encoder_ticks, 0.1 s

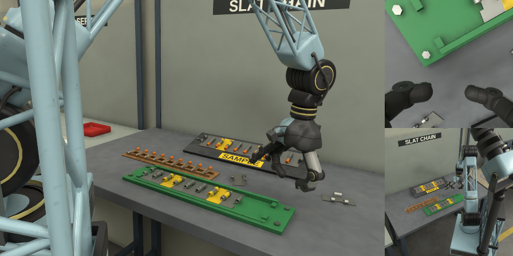R joints 74 32 1 108 5 41 -91, 262 -596 64, 6 3 -100, 97 25 7, 43, tips 0 -34 157, 30 125 157, 0 32 160, -30 125 157. Torso joints 505. Camera -375 -205 394, 95 -19 -26, -19 -98 2
2888,2415,2061,3272,2104,2516,1013,43,0,-34,157,30,125,157,0,32,160,-30,125,157,505

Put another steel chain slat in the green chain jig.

2950,2457,2117,3192,2056,2559,811,43,0,-35,158,30,125,157,0,32,160,-30,125,157,505
